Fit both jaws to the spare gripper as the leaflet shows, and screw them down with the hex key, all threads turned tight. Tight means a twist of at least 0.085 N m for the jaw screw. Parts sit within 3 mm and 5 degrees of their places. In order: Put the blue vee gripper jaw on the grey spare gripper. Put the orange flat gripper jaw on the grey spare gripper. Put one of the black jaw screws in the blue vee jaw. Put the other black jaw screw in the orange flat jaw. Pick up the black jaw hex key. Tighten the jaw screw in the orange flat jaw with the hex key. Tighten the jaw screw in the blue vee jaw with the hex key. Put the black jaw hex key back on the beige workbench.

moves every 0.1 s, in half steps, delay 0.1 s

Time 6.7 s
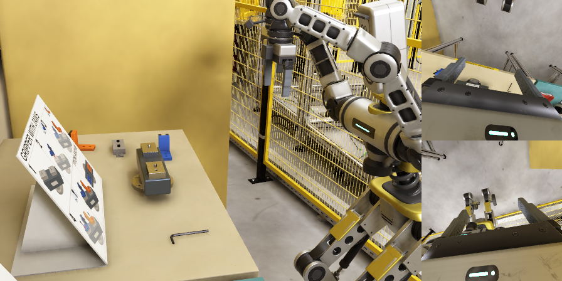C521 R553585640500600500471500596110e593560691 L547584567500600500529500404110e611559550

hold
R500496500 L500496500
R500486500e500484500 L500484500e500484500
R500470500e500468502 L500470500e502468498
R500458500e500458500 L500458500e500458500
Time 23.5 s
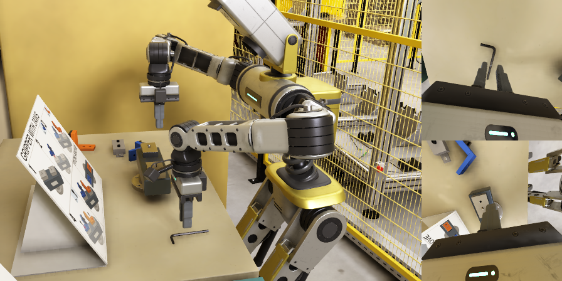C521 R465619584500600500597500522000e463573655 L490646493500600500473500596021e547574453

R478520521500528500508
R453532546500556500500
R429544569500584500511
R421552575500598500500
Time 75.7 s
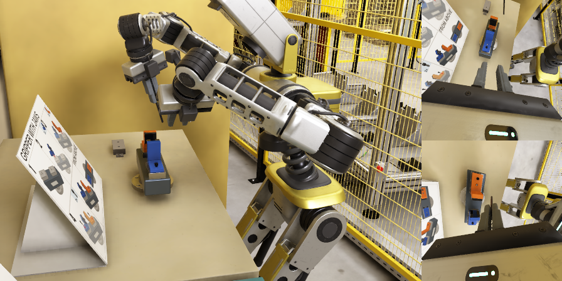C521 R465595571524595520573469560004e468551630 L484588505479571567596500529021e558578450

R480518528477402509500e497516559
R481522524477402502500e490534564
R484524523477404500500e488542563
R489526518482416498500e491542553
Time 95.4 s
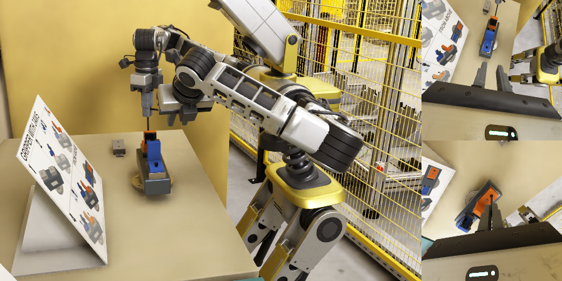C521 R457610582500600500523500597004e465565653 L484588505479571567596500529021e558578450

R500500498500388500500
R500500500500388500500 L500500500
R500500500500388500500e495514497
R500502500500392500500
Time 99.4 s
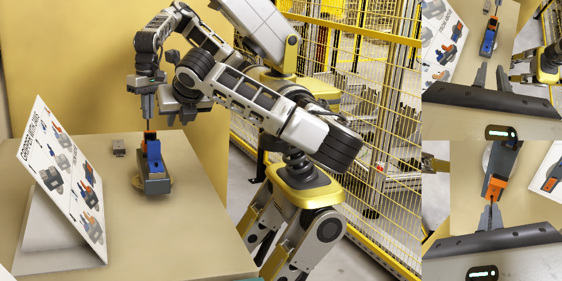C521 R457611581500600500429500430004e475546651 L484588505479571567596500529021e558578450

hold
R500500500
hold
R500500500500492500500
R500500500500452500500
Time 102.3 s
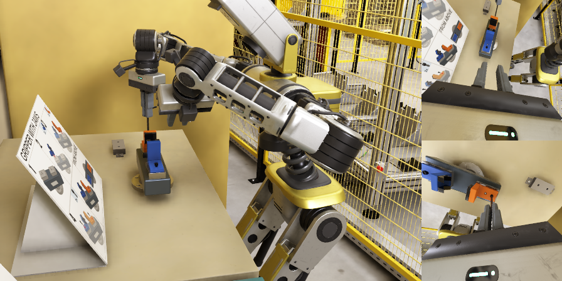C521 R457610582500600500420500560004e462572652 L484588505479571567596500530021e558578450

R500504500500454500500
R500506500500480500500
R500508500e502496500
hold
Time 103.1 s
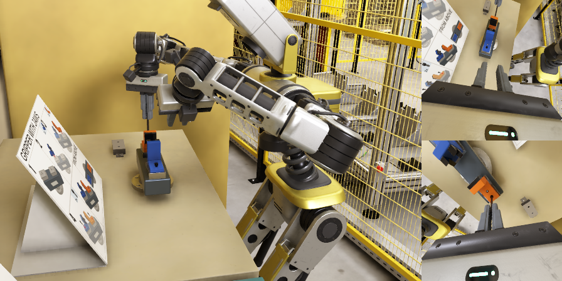C521 R457612581500600500403500522004e462574652 L484588505479571567596500530021e558578450

R500500500500592500500
R500500502500610500500
R500500502500610498500e505482503
R500500502500610498500
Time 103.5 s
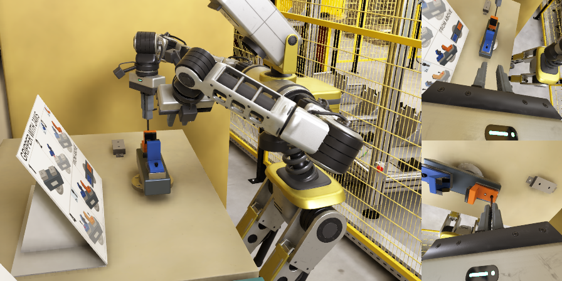C521 R457612582500600500437500577004e462572652 L484588505479571567596500529021e558578450

R500500502502610500500
R500500500502610500500e506482501
R500500500500612500500
R500500502500612500500
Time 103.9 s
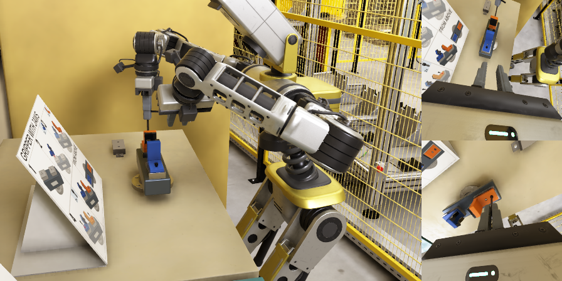C521 R457612582500600500515500599004e463568653 L484588505479571567596500529021e558578450

R500500502500610500500e509482504
R502500500500610500500
R502500500500610500500
R502500500500610500500e508480500
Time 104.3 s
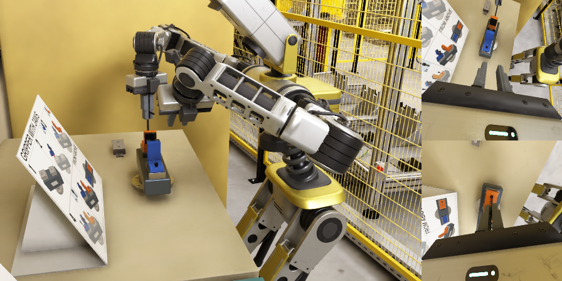C521 R457612582500600500584500555004e465565653 L484588505479571567596500529021e558578450

R500500500500612500500
R500500500500610500500
R500500500500610500500e511478499
R500500500500610500500
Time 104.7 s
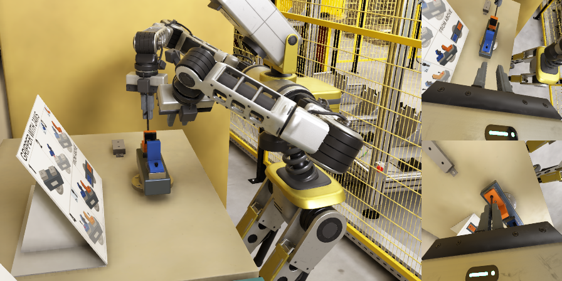C521 R457612582500600499597500475004e467561654 L484588505479571567596500529021e558578450

R500500500502610500500
R500500500502612500500e511476497
R500500500500612500500
R500500500500610500500
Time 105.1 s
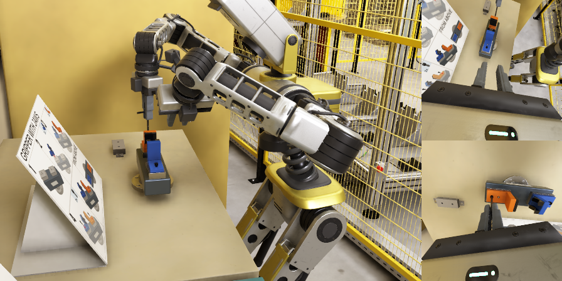C521 R457612582500600500545500411004e469556653 L484588505479571567596500529021e558578450

R500500500502610500500e514472493
R500500498502610500500
R500500500502610500500
R500500500500610500500
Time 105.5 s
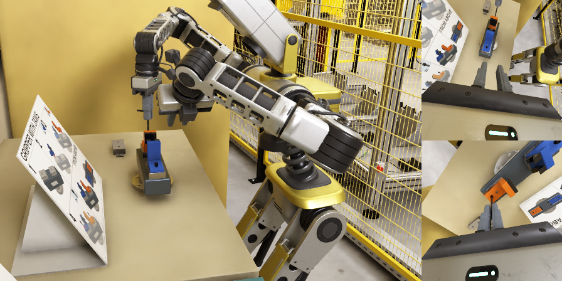C521 R457612581500600500464500407004e472551652 L484588505479571567596500529021e558578450

R500500500500612500500e519470490
R500500500500612500500
R500500500500606498500
R500500500500588498500
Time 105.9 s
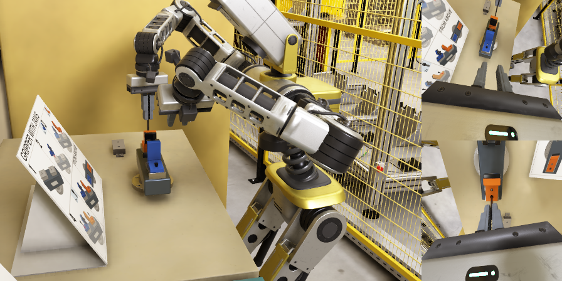C521 R457612581500600499407499465004e476545651 L484588505479571567596500529021e558578450

R500500500502570500500
R500500500502562500500e531460477
R500500500500556498500e559430453
R500500500500536500500e552444459
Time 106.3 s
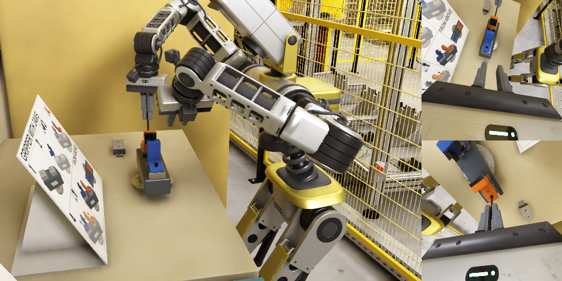C521 R457612581500600500401500516004e480539647 L483588505479571567596500529021e558578450

hold
hold
R500500502
hold
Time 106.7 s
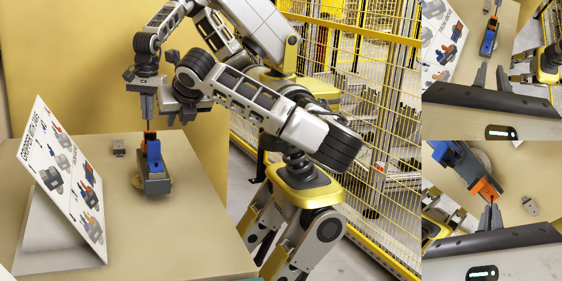C521 R457612581500600500403500526004e487532642 L484588505479571567596500529021e558578450

hold
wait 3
R500498500502490500500
R500496500502478500500
R500488500500482500500
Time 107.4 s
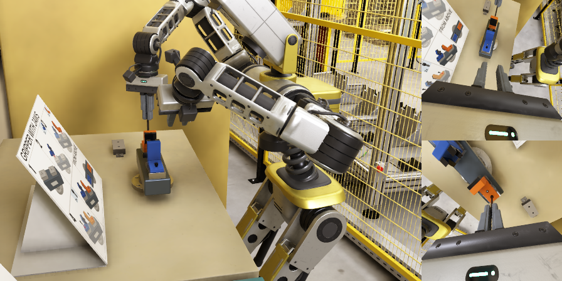C521 R457612581500600500402500521004e486532643 L483588505479571567596500529021e558578450

R500480500
R500476498500492500500
R501476496500482500500
R502476490500450500500
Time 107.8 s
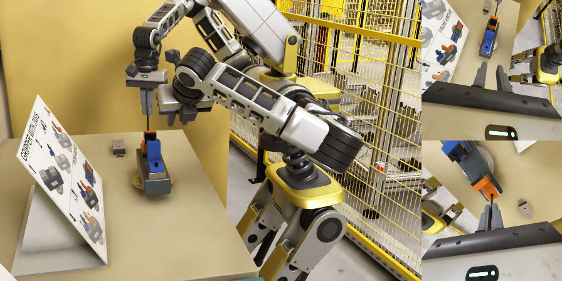C521 R457608581500600500401500511004e486533644 L484588505479571567596500529021e558578450

R502474484500418500500
R503472480500402500500
R505472479500398500500
R505474479500396500500e481514493
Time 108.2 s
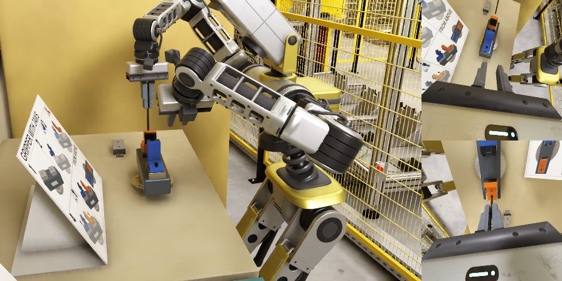C521 R458602578500600500412500452004e483536645 L483588505479571567596500530021e558578450

R503474478500394500500
R506476477500394500500
R506480477500394500500
R506482475498394500500
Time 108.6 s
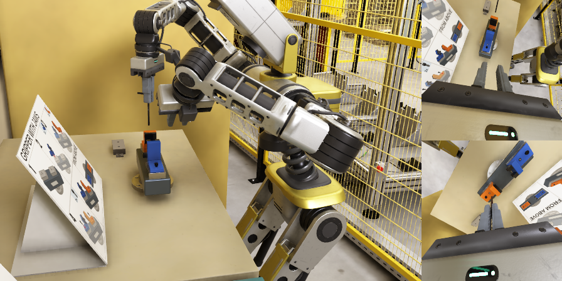C521 R459596573500600500474500403004e478539643 L484588505479571567596500530021e558578450

R507484473498396500500e483516479
R505488470500396500500e484514475
R505490470500394502500e482516473
R508492469500394500500
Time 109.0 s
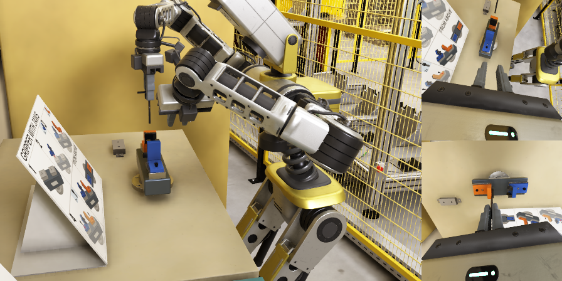C521 R461593567500600500551500414004e474543638 L484588505479571567596500530021e558578450

R508494467500394500500
R509498465500394500500
R506500467500396500500
R506502467500396500500e488518466
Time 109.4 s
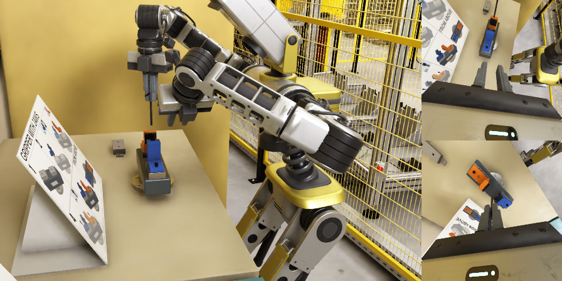C521 R463592559500600500597500477004e470548631 L484588505479571567596500530021e558578450

R509502465498394500500e490516466
R509502465498394500500
R506504468500394500500
R508508469500394500500
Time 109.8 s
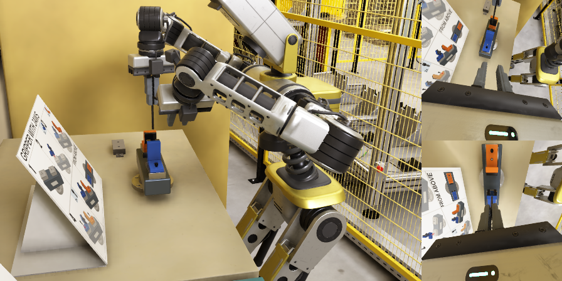C521 R464592553500600500589500545004e467552623 L484588505479571567596500529021e558578450

R508512469500396500500
R507514471500396500500e495520470
R505516472500394500500e504504476
R505520472500394500500e503504478
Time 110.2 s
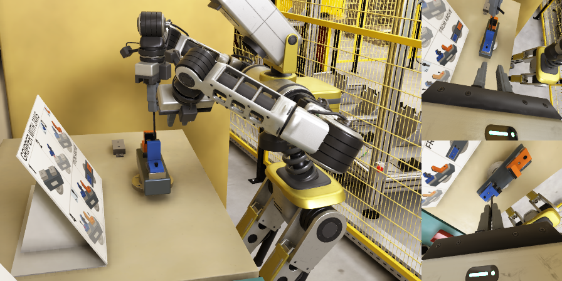C521 R466595545501600500520500598004e465558616 L483588505479571567596500530021e558578450

R506522475500394500500e498516477
R506524475500394500500
R506524477500396500500
R505524481500408500500
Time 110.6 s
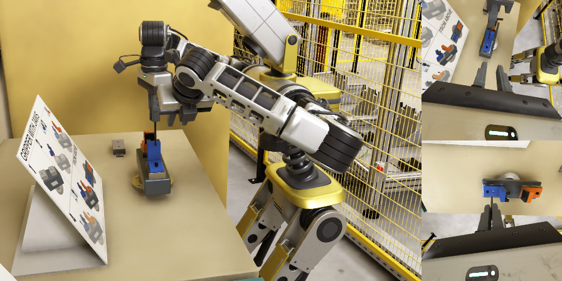C521 R467600540500600501443500582004e465561610 L484588505479571567596500529021e558578450

R504526484500426500500
R501530490498458500500
R501532494
R500520498500498502500
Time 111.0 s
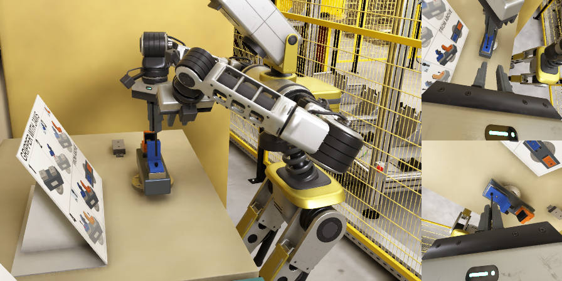C521 R468606537500600500413500550004e464566607 L484588505479571567596500529021e558578450

hold
R500500500500500500500
hold
hold
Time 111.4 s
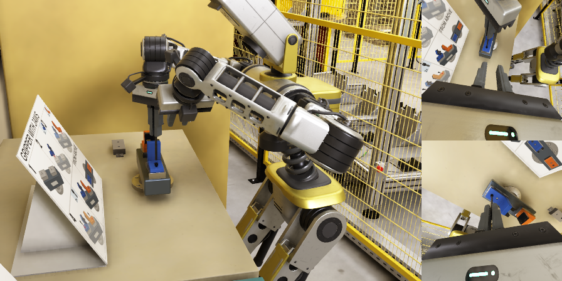C521 R468608537500600500413500549004e464567607 L484588505479571567596500529021e558578450

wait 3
R500506502
R501512502
R500512500
R500508500
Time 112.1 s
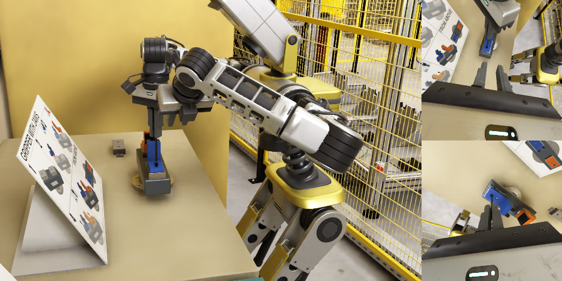C521 R468609537500600500413500549004e463568607 L484588505479571567596500529021e558578450

R500508500
R500510500
hold
hold
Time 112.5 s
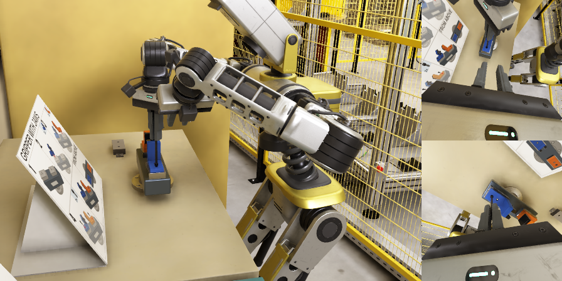C521 R468611537500600500413500549004e463569608 L484588505479571567596500529021e558578450

R500500502500548498500
R500500502500596498500
R500500502502614500500e507478504
R500500502502616500500
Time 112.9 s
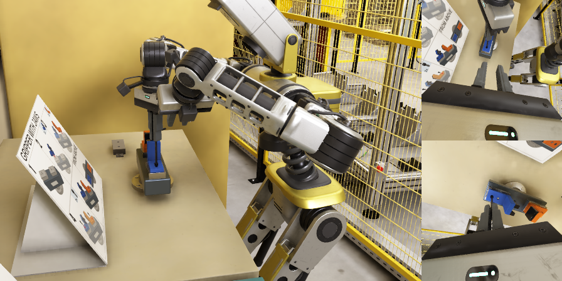C521 R468611537500600500436501576004e463568608 L483588505479571567596500529021e558578450

R500500502500614500500
R500500502500614500500
R500500502500616500500
R502500500500616500500e510474502
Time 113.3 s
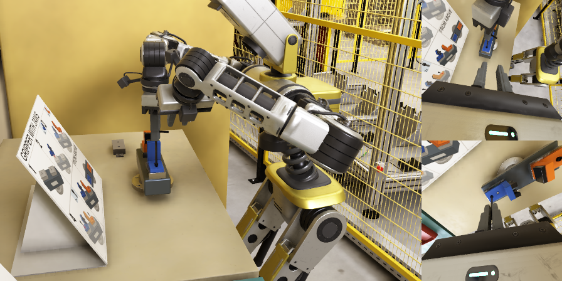C521 R468611537500600500517500599004e465564609 L484588505479571567596500529021e558578450

R502500500500614500500
R502500500502614500500
R502500500500614498500
R502500500500614500500
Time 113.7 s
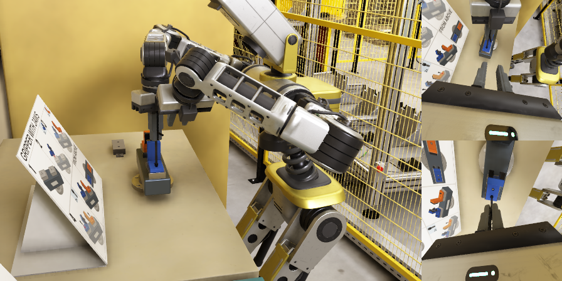C521 R468611537500600500586500550004e467559609 L484588505479571567596500529021e558578450

R502500500500614500500e516472500
R500500500500616500500
R500500500500616500500
R500500500502614500500
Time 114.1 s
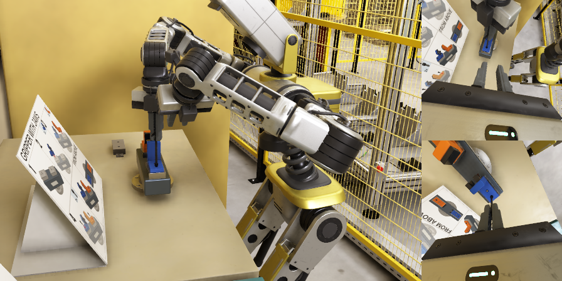C521 R468611537500600500594500466004e470554610 L484588505479571567596500530021e558578450

R500500500502614500500
R500500500500614500500e522470495
R500500500500614500500
R500500500502616500500
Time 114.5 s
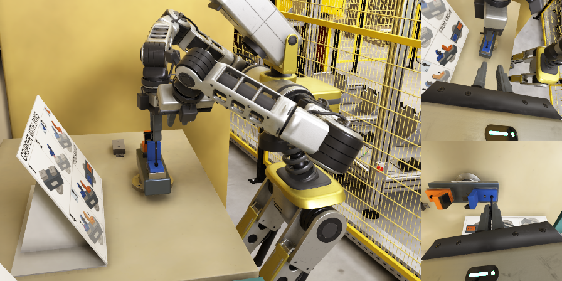C521 R468611537500600500535500406004e473548609 L484588505479571567596500529021e558578450

R500500500502616500500
R500500500502614500500
R500500500500614500500
R500498500500604500500
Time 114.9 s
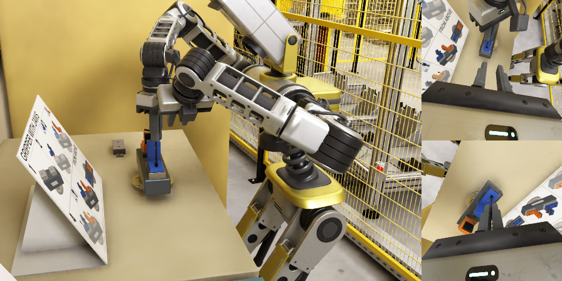C521 R468611537500600500451500413004e479542607 L484588505479571567596500529021e558578450

R500494500
R500488500502504500500
R500490500502488500500
R500498500500494500500
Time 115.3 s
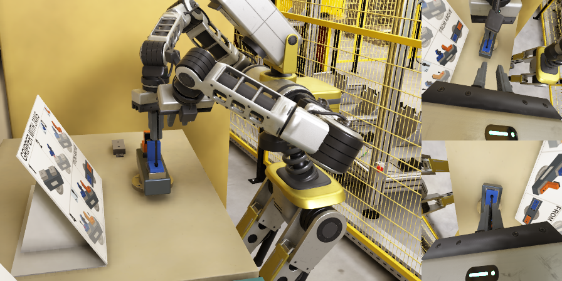C521 R468610537500600500418500442004e482540606 L484588505479571567596500529021e558578450

hold
R500500500
R500500500500492500500
R502500500500454500500e493506504
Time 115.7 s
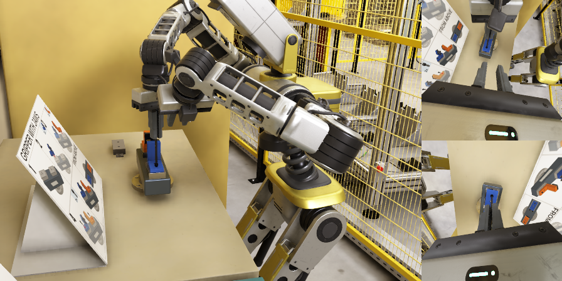C521 R468610537500600500420500440004e482540606 L484588505479571567596500529021e558578450

R502500500500410500500
R500500500500392500500
R500500502500390500500
R500500502498388500500
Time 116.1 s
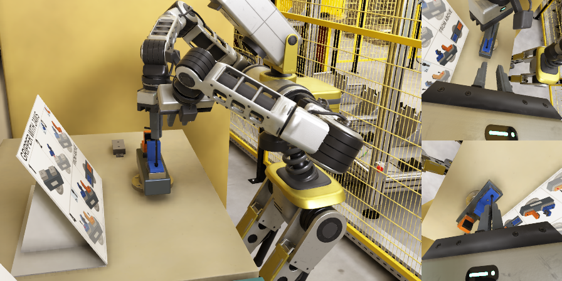C521 R468610537500600500474500403004e478543607 L484588505479571567596500530021e558578450

R500500502500388500500
R500500500500388500500e483522504
R500498500500388500500
R500500502500388500500
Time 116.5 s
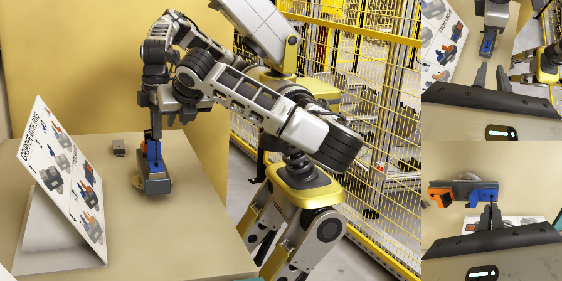C521 R468609537500600500556500417004e473549609 L484588505479571567596500530021e558578450

R498502500500388500500
R498500500500388500500
R500500500500388500500
R500500500500388500500e490518499
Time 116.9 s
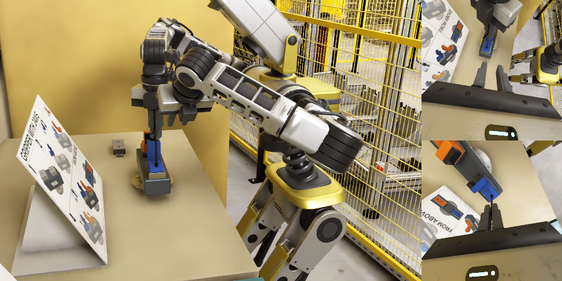C521 R468609537500600500599500487004e469555609 L484588505479571567596500530021e558578450

R500500500500388500500
R498500500500388500500
R498500500500388500500
R500500500500388500500
